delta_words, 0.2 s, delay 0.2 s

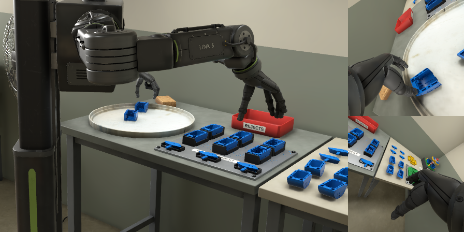R 209 301 1108, 0 100 0, 87 0 49, 81, tips 13 -10 103, 18 89 104, 3 90 105, -11 90 102, -24 88 86. L -95 485 2015, 0 100 1, -100 0 8, 57, tips 12 -5 105, 20 -74 106, 5 -75 105, -8 -34 56, -18 -33 50. Base. Camera 553, 1 27 96, 100 -4 0

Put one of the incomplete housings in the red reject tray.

R right 0 tipaway 0t500500500 L left 13 down 1 near 19 tipnear 1 cw 4 open 1t500501500i500500500m500500501r500500499l500500500 B500500500
